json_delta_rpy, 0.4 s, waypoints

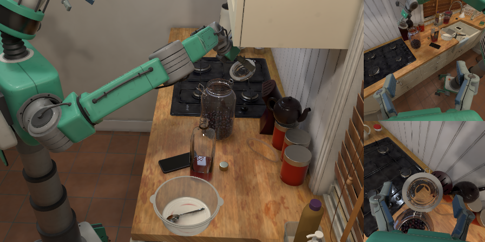R 801 -229 305, 71 -6 -70, -9 -100 0, 116. L 400 298 472, 26 -79 -56, -91 -39 12, 116. Base. Camera -172 -1115 996, 48 63 -60, 79 -61 -1

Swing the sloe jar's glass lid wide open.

{"right": {"position": {"x": -95.9, "y": 8.4, "z": 43.3}, "rotation": {"roll": -0.3, "pitch": -1.4, "yaw": 0.1}}, "left": {"position": {"x": -0.6, "y": -0.1, "z": 0.2}, "rotation": {"roll": 0.1, "pitch": 0.0, "yaw": 0.0}}, "base": {"forward": 0.0, "left": -0.2, "turn_left": 0.0}}
